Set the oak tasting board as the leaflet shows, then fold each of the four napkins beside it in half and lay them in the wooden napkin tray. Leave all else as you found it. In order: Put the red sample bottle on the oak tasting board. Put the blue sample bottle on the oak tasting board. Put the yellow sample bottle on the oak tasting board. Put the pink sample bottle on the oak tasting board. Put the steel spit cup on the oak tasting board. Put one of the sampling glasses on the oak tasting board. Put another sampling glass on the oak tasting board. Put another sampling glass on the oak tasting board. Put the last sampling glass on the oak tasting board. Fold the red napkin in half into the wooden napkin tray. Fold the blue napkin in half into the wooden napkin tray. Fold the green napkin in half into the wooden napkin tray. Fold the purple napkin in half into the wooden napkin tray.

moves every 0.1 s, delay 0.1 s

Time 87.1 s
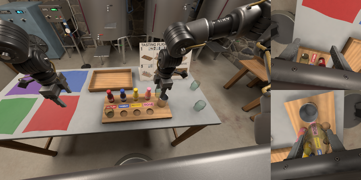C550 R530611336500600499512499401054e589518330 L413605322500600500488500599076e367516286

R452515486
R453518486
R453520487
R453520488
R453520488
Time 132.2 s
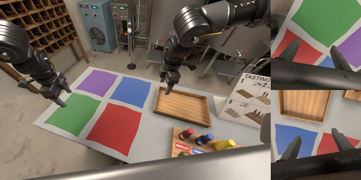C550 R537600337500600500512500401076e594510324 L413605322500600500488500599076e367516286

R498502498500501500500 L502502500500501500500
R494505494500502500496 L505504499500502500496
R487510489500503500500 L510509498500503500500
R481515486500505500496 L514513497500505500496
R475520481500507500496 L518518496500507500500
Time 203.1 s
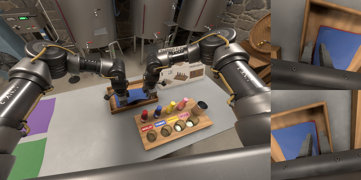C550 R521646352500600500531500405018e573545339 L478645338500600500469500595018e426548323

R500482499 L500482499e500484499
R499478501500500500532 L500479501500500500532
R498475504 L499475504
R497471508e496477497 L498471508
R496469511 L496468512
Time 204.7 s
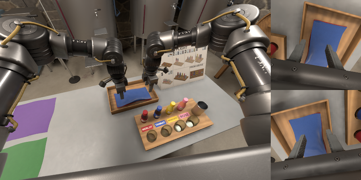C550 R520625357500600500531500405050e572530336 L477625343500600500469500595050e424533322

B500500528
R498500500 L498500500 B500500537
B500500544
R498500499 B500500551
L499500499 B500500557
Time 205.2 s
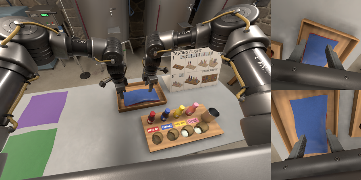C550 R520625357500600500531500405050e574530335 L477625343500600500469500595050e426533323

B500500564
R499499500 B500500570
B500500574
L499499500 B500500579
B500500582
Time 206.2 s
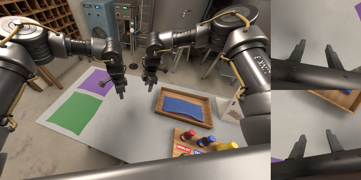C550 R519625357500600500531500405050e575530334 L476625343500600500469500595050e427533323

R500500499500499500500 B500500588
B500500586
B500500582
B500500579
B500500574
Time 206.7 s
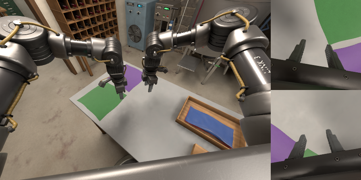C550 R519625357500600500531500405050e575530335 L476625343500600500469500595050e427533323

B500500569
B500500563
L501500500 B500500557
B500500551
R501500500 B500500542
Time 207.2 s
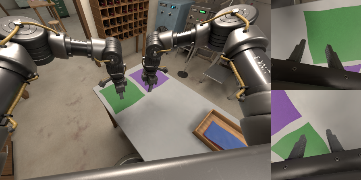C550 R519625357500600500531500405050e574530335 L476625343500600500469500595050e426533323

L501499500 B500500535
R502500500500501500500 L502499500 B500500527
B500500519
B500500511
R502500499 L501500500
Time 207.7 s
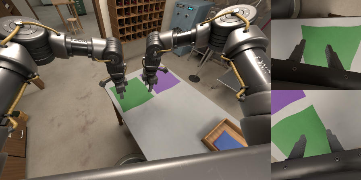C550 R520625357500600500531500405050e572530337 L477625343500600500469500595050e424533321

hold
R501500500
hold
hold
hold
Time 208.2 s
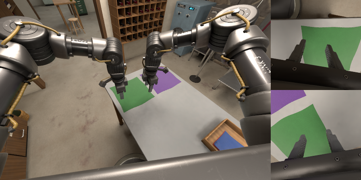C550 R520625357500600500531500405050e572530337 L477625343500600500469500595050e424533321

R500502504500499500500 L498502502500499500500
R500504508500498500500 L497504504500498500500
R498508516500497500500 L495508508500496500500
R495512523500495500500 L494512513500495500500
R492516531500493500500 L492517518500493500500
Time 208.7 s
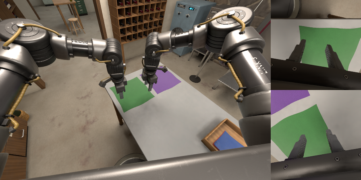C550 R519627362500600500534500406050e570532337 L475627346500600500466500594050e424535322

R490519537500491500500 L492520521500492500500
R490522539501491500500 L492522523501491500500
R490523538501491500500 L492523523501491500500
R492523532501492500500 L493523519501492500500
R493522526501494500500 L495522515500494500500
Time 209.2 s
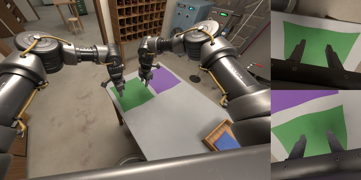C550 R514638380500600499548499412050e553543338 L471638357500600500452500588050e426545323

R496522517501496500500 L497521509500496500500
R497522510 L499521506
R499521504 L499521502
R500520502 L500520501
R500517500 L500518500
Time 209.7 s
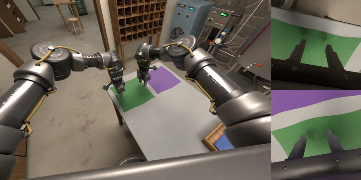C550 R513649385500600500551500414050e545553338 L470649360500600500449500586050e429553324

R500514500 L500514500
R500510500 L500509499
R500506500 L500506499
hold
hold
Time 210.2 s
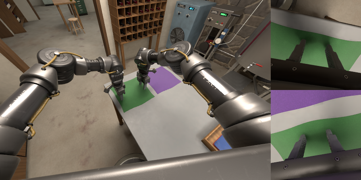C550 R513653385500600500551500414050e544557337 L470653360500600500449500586050e429556323

hold
R501500500
R501501500 L500501500
R500503500 L500502500
R500503500 L500503500
R500503500 L500503500
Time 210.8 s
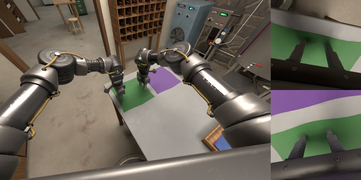C550 R513654385500600500551500414050e544557337 L470654360500600500449500586050e429556323

R500503500 L500503500
R500503499 L500503500
R499504499 L500503500
hold
hold
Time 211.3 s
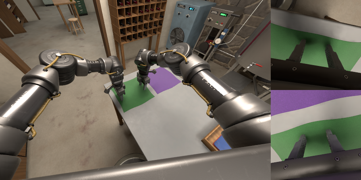C550 R513655386500600501551500414050e543558338 L470655360500600500449500586050e430557324

R499503500499500501491 L500503500500500500491
hold
hold
R500504499500500500500 L500503500
R500503499500500500494 L500503500500500500494
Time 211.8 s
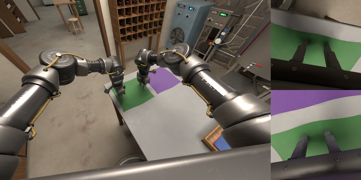C550 R513655386500600500551500414042e543558338 L470655360500600500449500586042e430557324

hold
R499503501500500500493 L499504501500500500493
hold
R499504501500500500493 L499503501500500500492
hold
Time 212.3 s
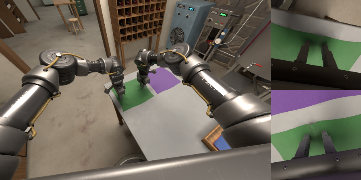C550 R513655386500600500551500414025e543558338 L470655360500600500449500586025e430557324

R500503500500500500492 L499503501500500500493
hold
R500504501499500500494 L500504501500500500493
hold
R500503501500500500495 L500503500500500500496
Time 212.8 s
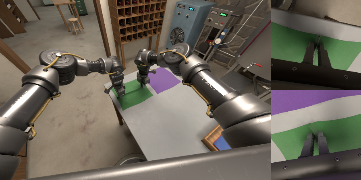C550 R513655386500600500551500414011e543558338 L470655360500600500449500586011e430557324

hold
R500504500 L499503501500500500495
hold
hold
R500503500499499500495 L499504500
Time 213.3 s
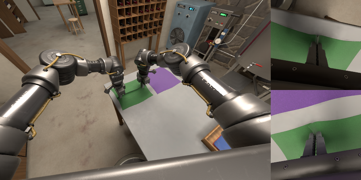C550 R513655386500600501551500414005e543558338 L470655360500600500449500586002e430557324

hold
hold
R500504500500500500500 L499503500
hold
hold
hold
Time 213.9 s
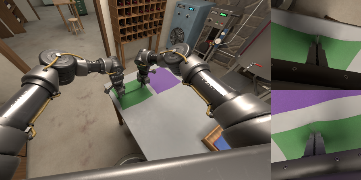C550 R513655386500600500551500414002e543558338 L470655360500600500449500586002e430557324

R500503500
R500501500 L500501501
R500498500 L500498501
R499495500e502500500 L500495501
R499489500e503497500 L500489500
R499484500 L500484500
R500479500 L500479500
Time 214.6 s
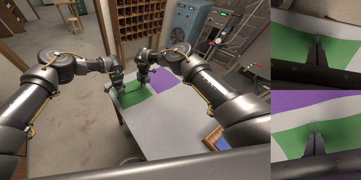C550 R513653385500600500551500414002e544557337 L470653360500600500449500586002e429556323

R500477499 L500477499
R500474499 L500473500
R500471500 L500471500
R500470499 L500471500
R500469499 L500470499
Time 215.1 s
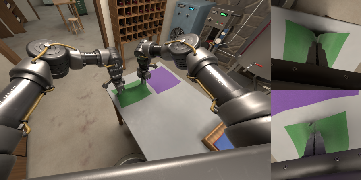C550 R513641385500600500552500414002e547549338 L470641360500600500449500586002e427548323

R501470498 L501470498
R502471496500501500500 L500470497e499473497
R503472490500502500500e515474499 L502472494500502500500e501470496
R505473484500504500500e521473498 L502473490500504500500e498471495
R508474476500505500500 L504475483500505500500
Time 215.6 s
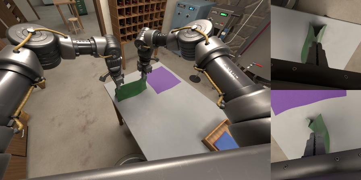C550 R513627384500600500550500414002e551538338 L471627359500600500449500586002e426536322

R510475470499506500500 L504475479500506500500
R511476464499507500500e536477496 L505477476500508500500e495474493
R512478460499509500500e535477494 L506478474499509500500e497472492
R513480460500509500500e531474491 L506480473499508500500e498475492
R512482461499508500500e526476490 L506481474499508500500e496482494
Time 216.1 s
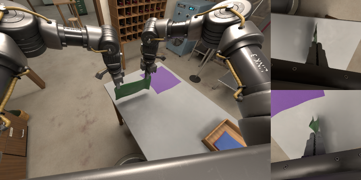C550 R518615369500600501541501409002e567527336 L473615349500600501460499592002e424524319

R509484468499507500500e520482492 L505484479500507500500
R506488475499505500500e516489494 L504487485500505500500
R505493483499504500500 L503492490500503500500
R503495489 L502495493499502500500
R502497495
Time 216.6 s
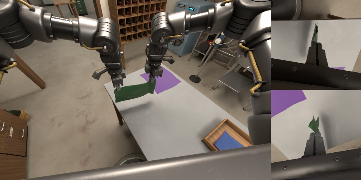C550 R523607354500600500530500405002e577518332 L475607339500600500469500595002e422517316

L500499499500501500500
hold
L500500500
hold
hold
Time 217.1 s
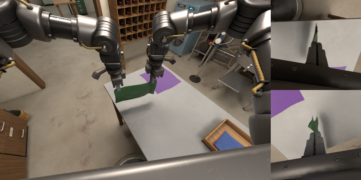C550 R523607353500600500530500405002e577518332 L476607339500600500470500596002e422517316

B500500499
B500500494
B500500486
B500500476
R502500500500501500500 B500500468
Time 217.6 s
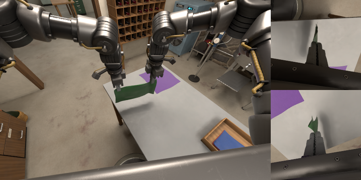C550 R523607353500600500530500405002e578518332 L476607339500600500470500596002e422517316

L502500500 B500500461
B500500453
L501500500 B500500446
B500500440
R501500499 B500500435
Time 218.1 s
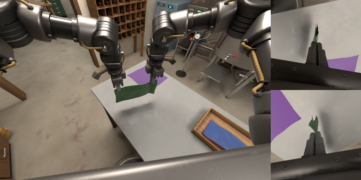C550 R523607353500600500529500404002e578518332 L476607339500600500470500596002e422517316

B500500428
B500500423
B500500420
R501499499 L501499499 B500500417
B500500415
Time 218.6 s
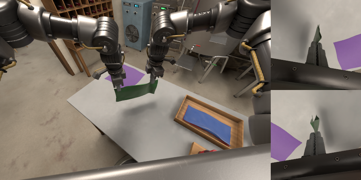C550 R523607353500600500529500404002e581518330 L476607339500600500471500596002e425517318

B500500413
B500500410
R501500500 L501500500 B500500412
B500500413
B500500413
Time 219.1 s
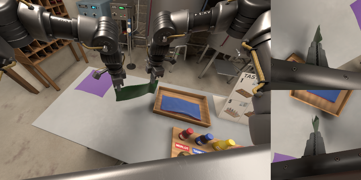C550 R524607353500600500529500404002e581518329 L476607339500600500470500596002e426517319

B500500417
B500500419
B500500424
B500500427
B500500432
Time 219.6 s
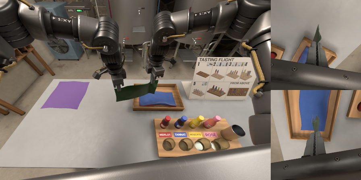C550 R524607353500600500529500404002e581518330 L476607339500600500470500596002e425517318

R499500499 L499500499 B500500439
B500500445
B500500453
R498499500 B500500460
L498499500 B500500468
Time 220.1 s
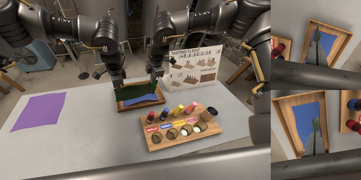C550 R523607353500600500529500404002e579518331 L476607339500600500470500596002e424517317

B500500476
B500500484
R498500500 L499500499 B500500492
hold
hold
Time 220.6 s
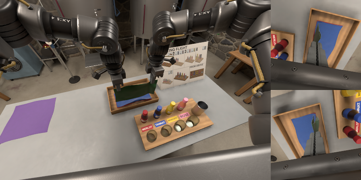C550 R523607353500600500529500404002e577518332 L476607339500600500470500596002e422517316

L499500500
hold
hold
hold
hold
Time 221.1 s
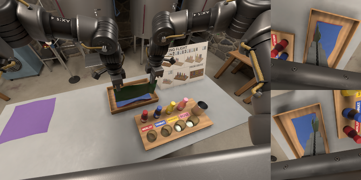C550 R523607353500600500529500404002e577518332 L476607339500600500470500596002e422517316

hold
hold
hold
hold
hold
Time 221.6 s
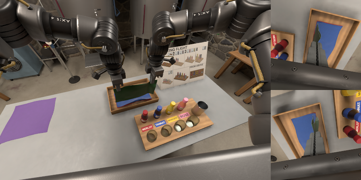C550 R523607353500600500529500404002e577518332 L476607339500600500470500596002e422517316

hold
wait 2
R500501500 L500501499
R499503499 L500503499
R499506499 L499506498
R498509498 L498509498
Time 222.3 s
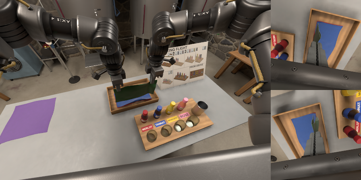C550 R523608353500600500529500404002e577519333 L476607339500600500470500596002e422517317

R498512498500499500500 L498512497
R498514497 L498515497500499500500
R498515498 L498516497
R498515499 L498515499
R497515501 L498515500
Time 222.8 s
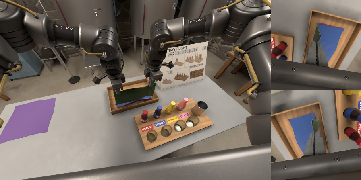C550 R522614352500600500530500405002e576523334 L475614337500600500470500595002e421522318

R498515503 L498514502
R498513505 L498513504
R498512506 L498512506
R497511508 L497511508
R497510509 L497510509
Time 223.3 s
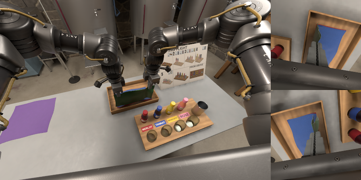C550 R521621354500600500530500405002e574528336 L474621339500600500470500595002e421527320

R496509510 L496509510
R496508511 L496508511
R496507512 L496507512
R496506513501500500500 L496507513
R496506513 L496506514
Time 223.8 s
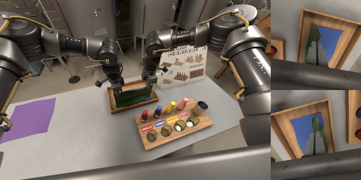C550 R519625359500600500530500405002e571531337 L472624344500600500470500595002e421530320

R496505514 L496505514
R495505515 L496505515
R495505515 L495506515e505502501
R495507514 L495507514
R496508513 L495507513
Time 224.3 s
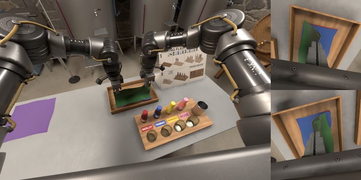C550 R517627366500600500530500405002e566534338 L470628351500600500470500595002e423532321

R496510512 L496509512
R496511512 L496511512
R496513511 L497513511
R497513511 L496513511
R497513510 L497513510
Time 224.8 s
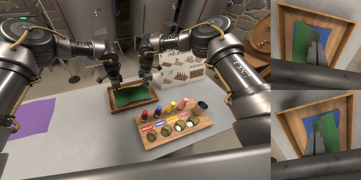C550 R515632372500600500530500405002e560538338 L468632357500600500470500595002e425536322

R497512510 L497513510
R497512509 L497512509
R497512509 L497512510
R497512509 L497512509
R497512509 L497512509
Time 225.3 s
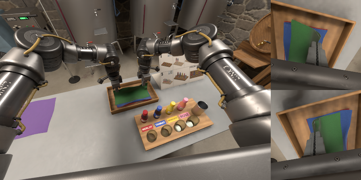C550 R513639378500600500530500405002e554545339 L466639362500600500470500595002e428542323

R497511509 L497511508
R497511508 L497511508
R497511508 L498511508
R497511508 L498510508
R498509507 L498510507
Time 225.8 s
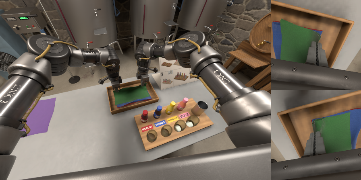C550 R512644381500600500530500405002e549549338 L465644366500600500470500595002e430546323

R498508505 L497508506
R499505504 L498505504
R499504502 L500503502
hold
hold
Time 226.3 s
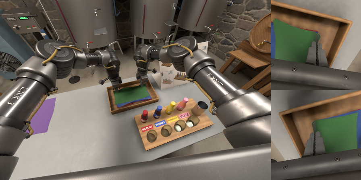C550 R511648384500600500530500405002e545553338 L464648369500600500470500595002e432550324

hold
R500500500500500500516 L500500500500500500516
hold
R500500501 L499500501
hold
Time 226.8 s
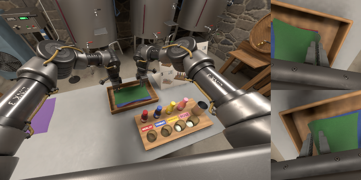C550 R511648384500600500530500405018e545553338 L464648369500600500470500595013e432550324

hold
R500499501
R500499502 L500499501
R499499502 L499499502
R499499502 L499499503
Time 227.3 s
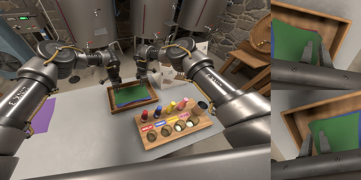C550 R511648385500600500530500405018e544553338 L464648369500600500470500595018e432550324

R499499503 L499499503
R499499503 L499499503
R498498504 L498497504
R498495504 L498495505
R498493505 L498493505
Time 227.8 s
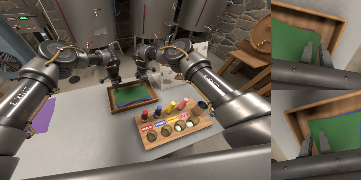C550 R510647386500600500530500405018e542554337 L463647371500600500470500595018e433550324

R499491505 L499492505
R499488504 L499488504
R499484502 L499484502
R500481501 L500480500
R501478499500500500532 L501478499500500500532
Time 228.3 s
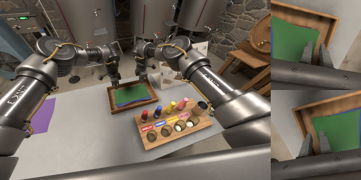C550 R510641388500600500530500405018e540550336 L463641373500600500470500595018e434546323

R502473495 L502473495e495478498
R503468492 L502468492e493473497
R504463488 L503463488e489468495
R504460486 L504461486
R504459486 L504460485
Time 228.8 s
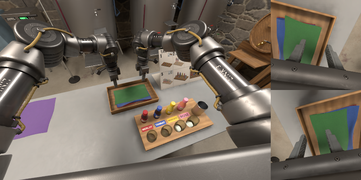C550 R511627385500600501530501405050e546540337 L464627370500600500470500595050e431536322

R504462487 L504462487
R503470489 L504470490
R502480493 L502480493
R502490497 L501490496
R501497499
